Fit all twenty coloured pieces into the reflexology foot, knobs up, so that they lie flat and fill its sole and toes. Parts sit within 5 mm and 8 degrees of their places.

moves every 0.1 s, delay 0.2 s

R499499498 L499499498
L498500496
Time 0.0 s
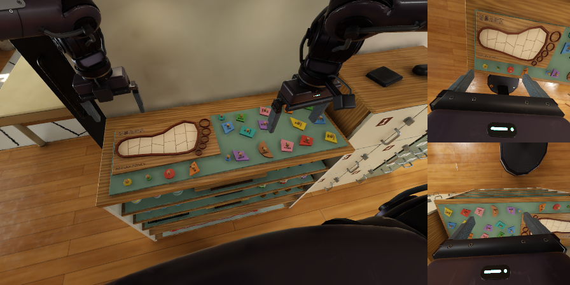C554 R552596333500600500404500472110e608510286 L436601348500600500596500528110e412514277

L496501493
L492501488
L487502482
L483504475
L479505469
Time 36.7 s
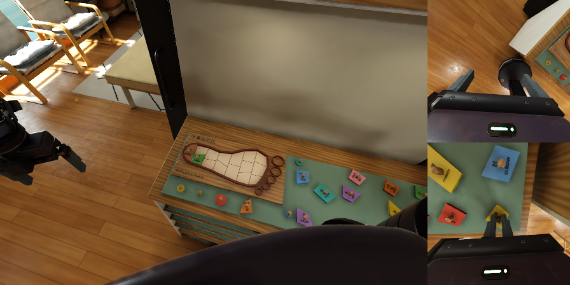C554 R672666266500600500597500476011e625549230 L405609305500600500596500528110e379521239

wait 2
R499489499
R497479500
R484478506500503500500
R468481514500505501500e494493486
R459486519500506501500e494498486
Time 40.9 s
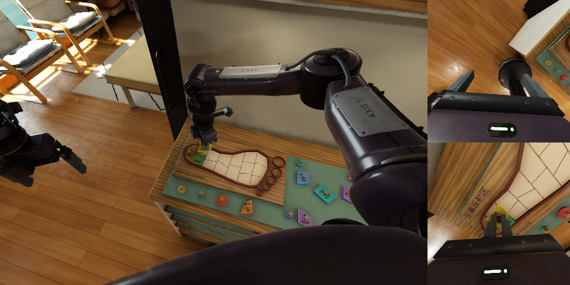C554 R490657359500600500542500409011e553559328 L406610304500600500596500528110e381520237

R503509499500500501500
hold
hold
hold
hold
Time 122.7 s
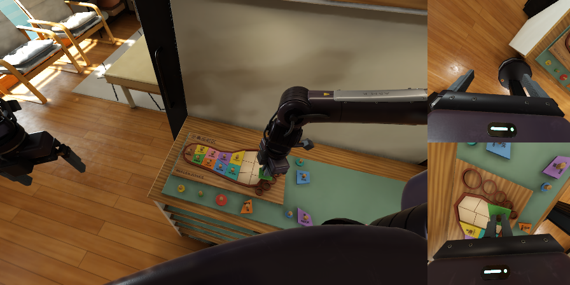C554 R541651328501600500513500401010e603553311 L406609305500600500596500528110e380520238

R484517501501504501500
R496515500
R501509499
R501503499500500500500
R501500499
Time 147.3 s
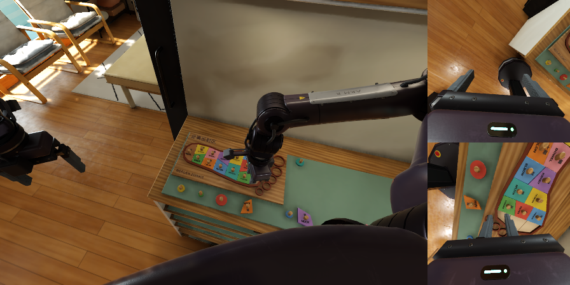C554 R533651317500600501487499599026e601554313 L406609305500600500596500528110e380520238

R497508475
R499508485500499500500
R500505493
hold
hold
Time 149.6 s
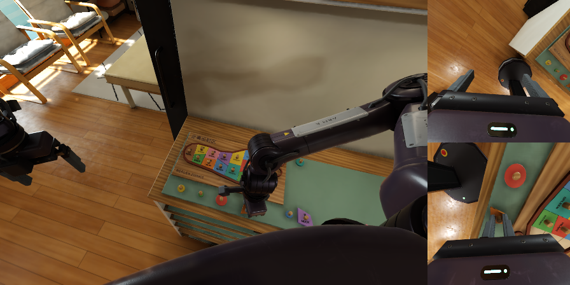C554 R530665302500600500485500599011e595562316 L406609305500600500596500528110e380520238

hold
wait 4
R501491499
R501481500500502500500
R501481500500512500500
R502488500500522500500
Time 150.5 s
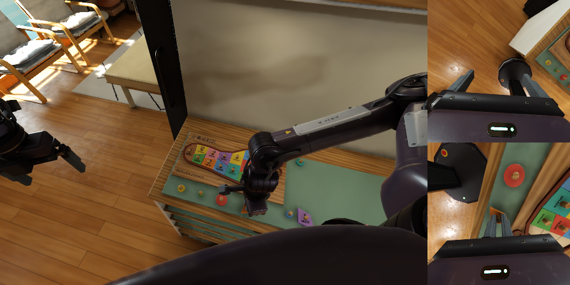C554 R530661303500600500487500599011e596560315 L406609305500600500596500528110e380520238

R502492502500528500500
R502493504500530500500
R502494506500530500500e502496499
R504494506500530500500
R504495507500530500500
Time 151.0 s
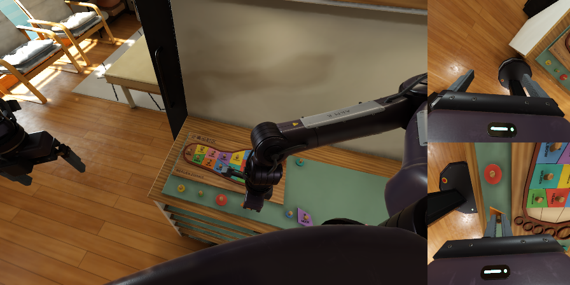C554 R531656305500600500537500593011e599559314 L406609305500600500596500528110e380520238

R504495507500530500500
R504496507500531500500
R504496507500531500500
R504496508500530500500
R504496508500530500500
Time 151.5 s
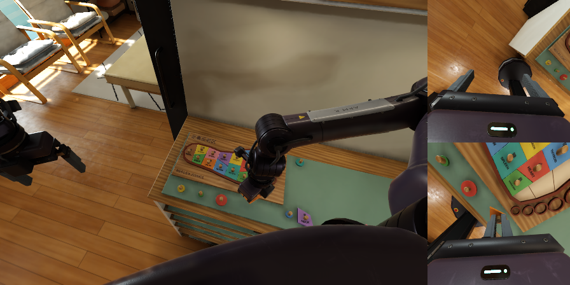C554 R533654309500600500583500556011e602558311 L406609305500600500596500528110e380520238

R503497508500530500500e501498499
R504497508500530499500e500496501
R504497509500530499500
R504498508501530500500
R504498508501531500500
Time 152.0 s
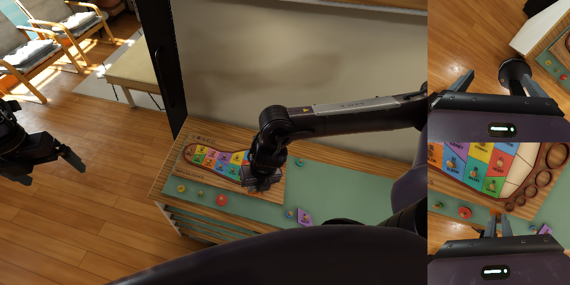C554 R535652314500600500600500502011e604557310 L406609305500600500596500528110e380520238

R505498508500531500500
R505498508500530500500
R504498508500530500500
R504499508500530500500
R504500509500530500500
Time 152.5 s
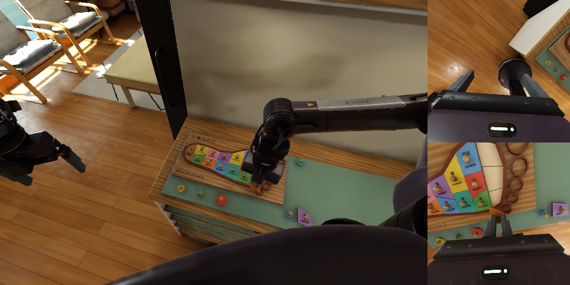C554 R537651319500600500584500446011e606558308 L406609305500600500596500528110e380520238

R504500508500530500500e501499500
R504500507500530500500e499497501
R503500507501531500500
R503501507501531500500
R503503506500530500500
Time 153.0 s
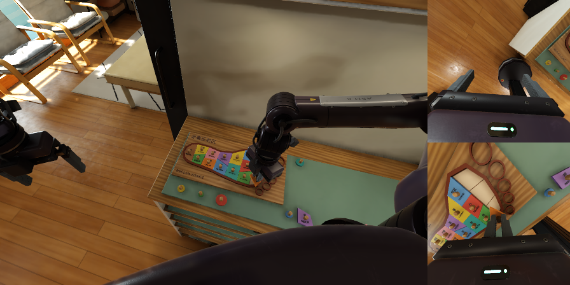C554 R539652324500600500540500408011e606558307 L406609305500600500596500528110e380520238

R502504504500529500500
R501507503500527500500
R501511501500523500500
R501514499500513500500
R501514499
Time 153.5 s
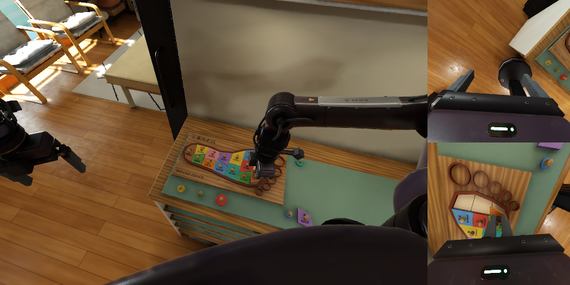C554 R540656327500600500488500401011e606560307 L406609305500600500596500528110e380520238

R500508499
hold
R500500499
hold
hold
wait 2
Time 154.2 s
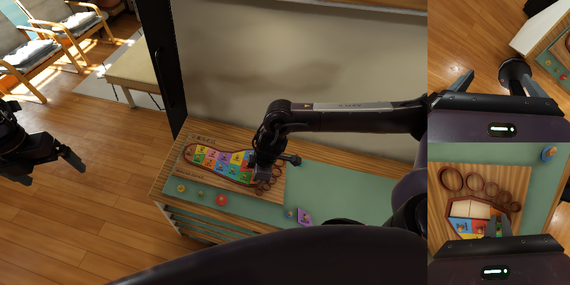C554 R540660327500600500485500401011e605562308 L406609305500600500596500528110e380520238

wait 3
R500499499
hold
hold
R500499499
hold
hold
R501500499
R501501499500501500500
R501503499
R500505499
R500505499
R500504499
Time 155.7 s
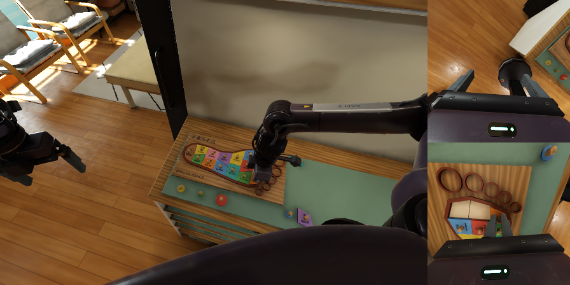C554 R540661327500600500484500401011e605563308 L406609305500600500596500528110e380520238

R500503499
R501502499500500500515
R501501499
hold
hold
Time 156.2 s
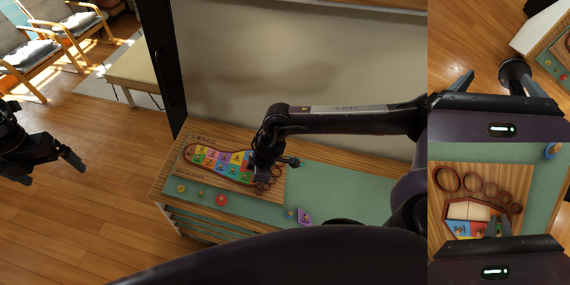C554 R540663327500600500484500401011e605563308 L406609305500600500596500528110e380520238

hold
R500500499
hold
hold
R501489499
R504479497501499500500
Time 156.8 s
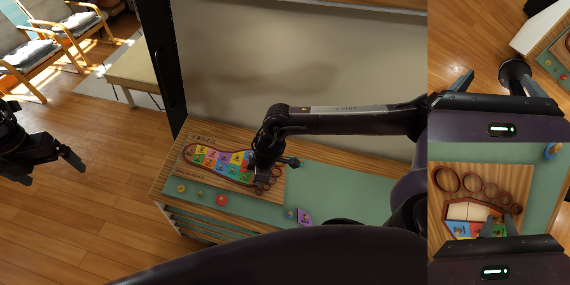C554 R540663326500600499484500401026e605563308 L406609305500600500596500528110e380520238

R518478489501498500500
R534482480500497500500
R544487474500497501500
R548491472500497500500
R549494472500496500500
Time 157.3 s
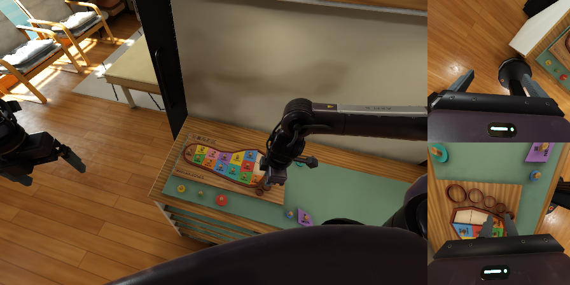C554 R556653318500600501488500401026e617557294 L406609305500600500596500528110e380521238

R548496473499496500500
R547497473499497500500e518486439
R547497472500497500500e512488436
R548498472500497500500
R548499471500497500500
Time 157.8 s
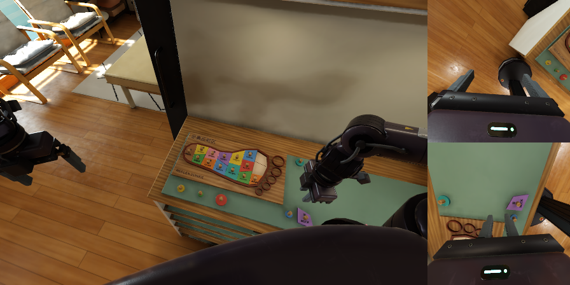C554 R580651304500600500494500400026e629549260 L406609305500600500596500528110e380520238

R549499471500497499500
R548500472500496499500
R548501473500496500500e488485459
R547502473500497500500e487489465
R543504475500497500500
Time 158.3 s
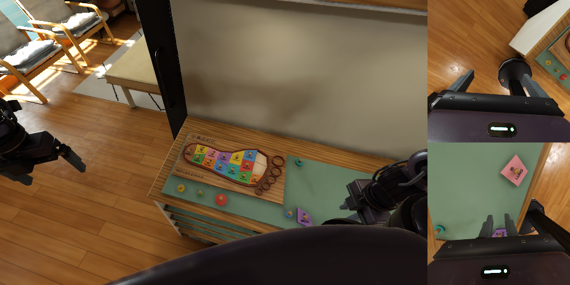C554 R609651288500600500501500400026e625539231 L405609305500600500596500528110e380520239

R537505478500496500500
R526506485
R516507490500497499500
R508504495
hold
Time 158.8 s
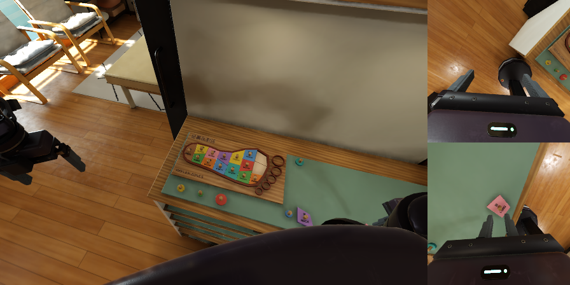C554 R624654280500600500507500400026e621535224 L405609305500600500596500528110e380520239

hold
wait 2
R500508499
R500517500501500501500e505511506
R500520500
R499519499
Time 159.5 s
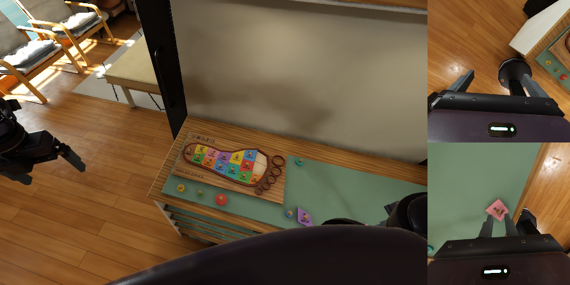C554 R625658279500600500507500400026e622537225 L405609305500600500596500528110e380520239

R499514499
R500507499
R499502499
hold
hold
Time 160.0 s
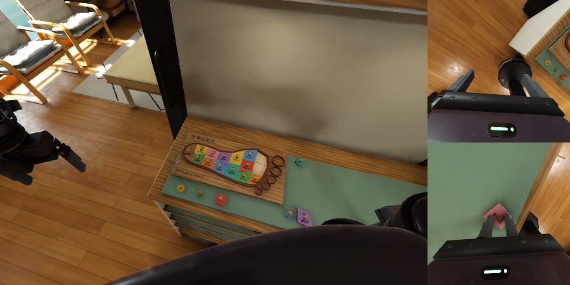C554 R624665279499600500507500400026e624540228 L405609305500600500596500528110e380520239

hold
R500499499500500500474
hold
hold
hold
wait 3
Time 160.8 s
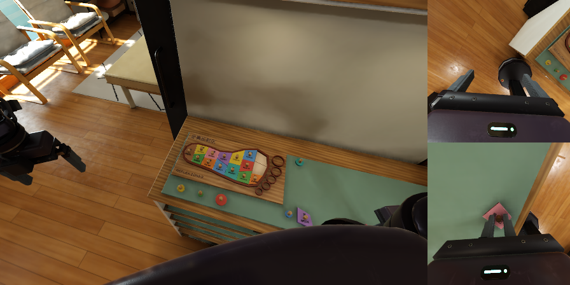C554 R625665279499600500507500400011e624540228 L405609305500600500596500528110e380520239

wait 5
R499500499
hold
hold
R499490499
R497479501
R486476508500498499500e497494495
R473477518500496499500e501500503
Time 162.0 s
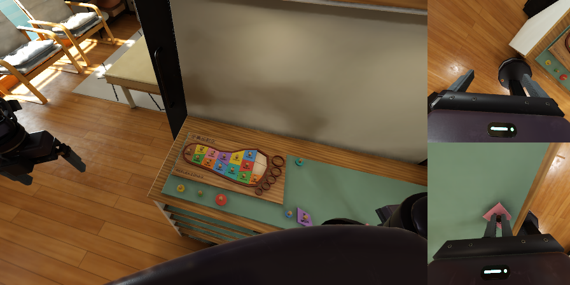C554 R623659280500600500508500400011e623538227 L405609305500600500596500528110e379520239

R464482526500495500500e507505518
R459488530499495500500e511511528
R457492531500495500500
R457493530500495500500
R456494530500495501500
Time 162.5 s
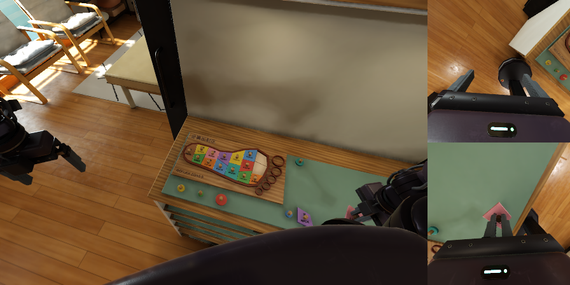C554 R605652294501600500516500401011e626541236 L405609305500600500596500528110e380520238

R456495531500494501500
R456496531500494500500
R456497531500495500500
R456497530500495500500
R456498530500495500500
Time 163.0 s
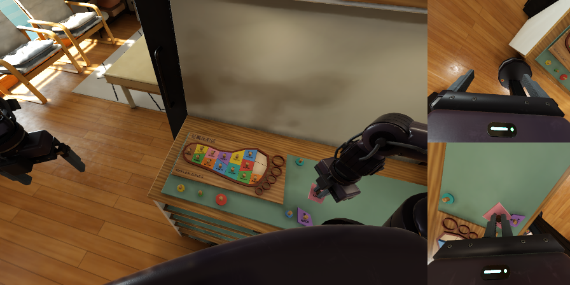C554 R581649312500600500526500403011e628549265 L405609305500600500596500528110e380520238

R456499531501495500500e479513558
R456500531501495500500e474509556
R457502530500495500500
R459505529500495500500
R465511524501495500500
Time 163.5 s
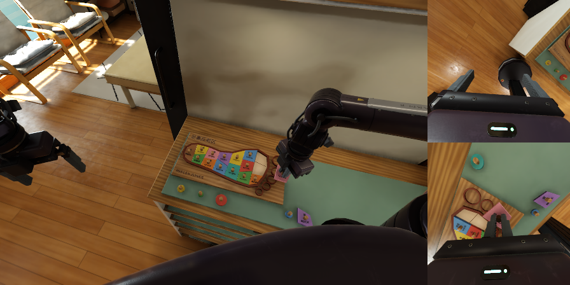C554 R554650331500600500536499407011e617556295 L406609305500600500596500528110e380520238

R475517517501496500500
R487518508
R497516502500499501500
R501509499
R501502499
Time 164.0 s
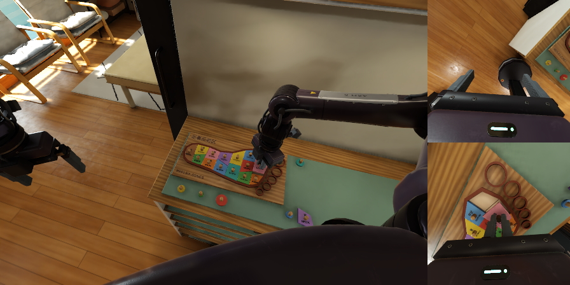C554 R545659337500600500541500409011e606561307 L406609304500600500596500528110e380520237

hold
hold
hold
hold
hold
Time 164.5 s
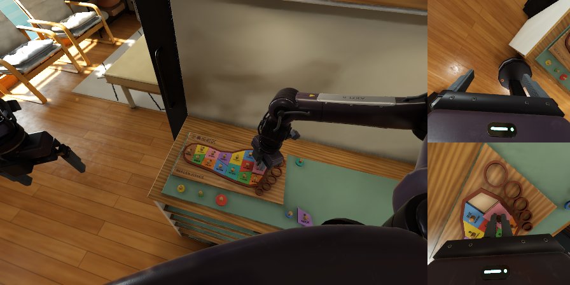C554 R545659337500600500541500409011e606561307 L406609305500600500596500528110e380520238

hold
R501500499
R501502499
R501504499
R500505499
R500504498
R500504498
R500503499
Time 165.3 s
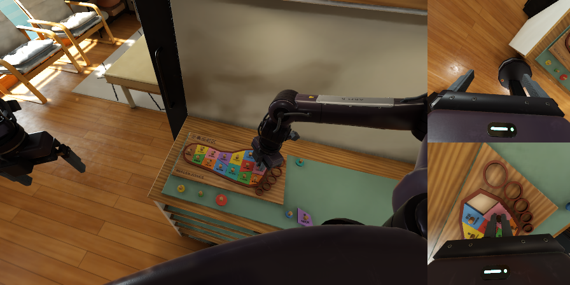C554 R545662337500600500541500409011e606562307 L406609305500600500596500528110e380520237

R500502499500500500515
hold
hold
hold
hold
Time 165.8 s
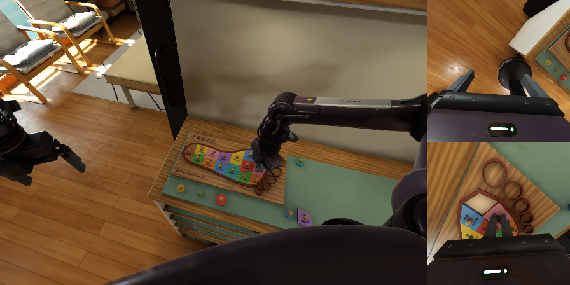C554 R545663337500600500541500409014e606562308 L406609305500600500596500528110e380520238

hold
hold
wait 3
R501499500
hold
R501499499
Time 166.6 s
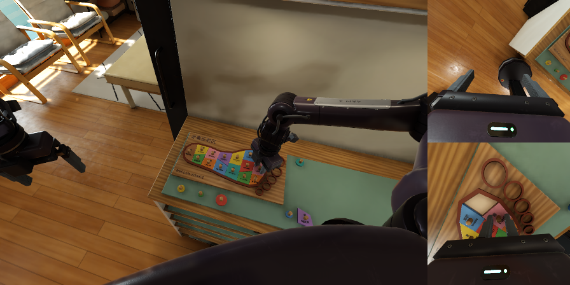C554 R545663337500600500541500409026e605562307 L406609305500600500596500528110e380520238

hold
hold
R500490499
R502480497
R510477485501499500500
R519479472
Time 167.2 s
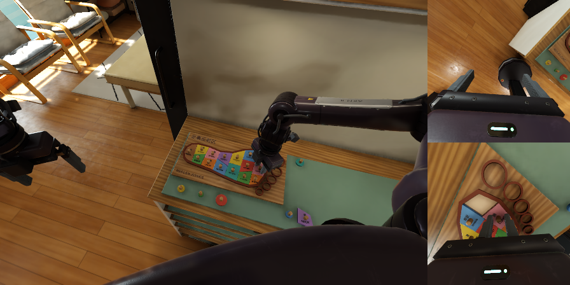C554 R546658337500600500541500409026e607561306 L406609305500600500596500528110e380520237

R526484463500499500500
R529490459500498500500
R530494457
R530497457499499500500
R530499457499498500500
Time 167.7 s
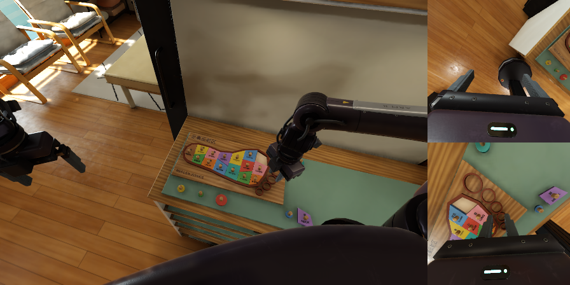C554 R559651318500600501543501410026e621555287 L406609305500600500596500528110e380520238

R529501458
R526503462500499500500e511488453 Le501500503
R522505467500498500500e507490459
R515507477500498500500
R510508486
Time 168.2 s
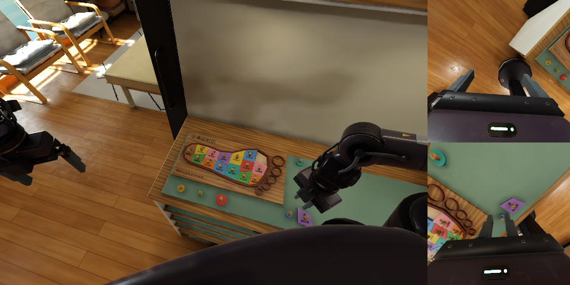C554 R573652298500600500546500411026e629548261 L406609305500600500596500528110e380520238

R505506494
hold
hold
hold
R500508498500499500500
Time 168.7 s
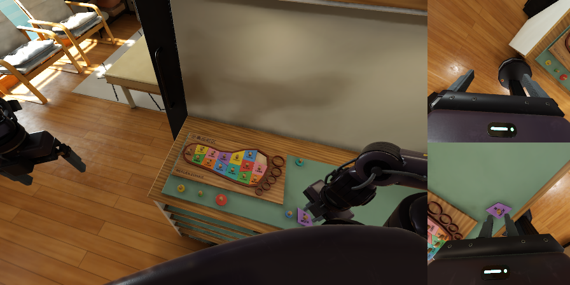C554 R577655293500600500547500412026e629546257 L406609305500600500596500528110e380520238

R501517499
R500520500
R500519500
R500514499
R500507499
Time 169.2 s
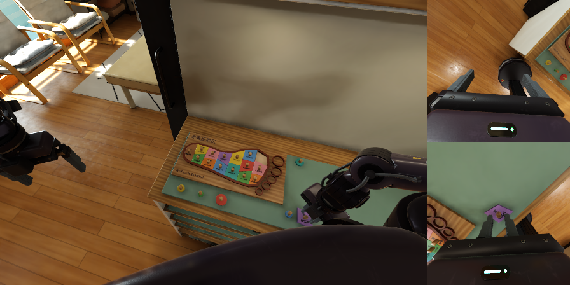C554 R577662293500600500548500412026e629548263 L405609305500600500596500528110e380520238

R500502498
hold
hold
hold
R500500500500500500474
